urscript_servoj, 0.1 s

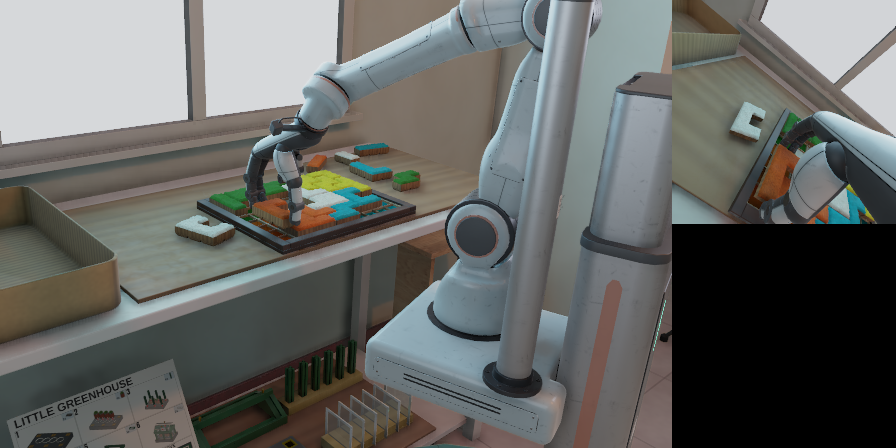R joints -3 -18 136 -33 33 29, 503 1 78, 0 0 -100, 96 -28 0, 98, tips 21 5 177, 33 125 178, 9 124 178, -15 61 79, -31 59 72. Torso joints 360. Base. Camera -276 1069 570, 47 -80 -37, -85 -52 4
servoj([-0.0583, -0.3079, 2.3716, -0.5824, 0.5840, 0.5071])
rq_move(71)
set_thumb([0.021, 0.005, 0.177])
set_index([0.033, 0.125, 0.178])
set_middle([0.009, 0.124, 0.178])
set_ring([-0.015, 0.061, 0.079])
set_little([-0.031, 0.059, 0.072])
set_torso([0.360])
set_base([0.000, 0.000, 0.0000])

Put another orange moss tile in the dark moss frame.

servoj([-0.0592, -0.2980, 2.3844, -0.5951, 0.5602, 0.5353])
rq_move(99)
set_thumb([0.023, 0.026, 0.177])
set_index([0.033, 0.113, 0.178])
set_middle([0.009, 0.113, 0.177])
set_little([-0.030, 0.059, 0.073])
